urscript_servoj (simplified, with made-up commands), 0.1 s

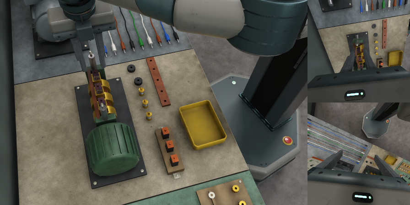R joints 125 64 -80 138 -48 104 -99, 322 -301 399, 0 0 -100, 0 100 0, 128. L joints 98 -3 -102 61 -78 83 -43, 679 -101 181, 0 1 -100, -96 27 0, 35. Torso joints 729. Camera 809 380 763, -29 -45 -85, -85 52 2
right: servoj([2.1896, 1.1203, -1.4002, 2.4072, -0.8309, 1.8224, -1.7308])
right: rq_move(0)
left: servoj([1.7073, -0.0566, -1.7777, 1.0671, -1.3530, 1.4537, -0.7522])
left: rq_move(186)
set_torso([0.729])

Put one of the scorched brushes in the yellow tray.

left: servoj([1.6966, -0.0525, -1.7794, 1.0707, -1.3579, 1.4407, -0.7523])
left: rq_move(192)
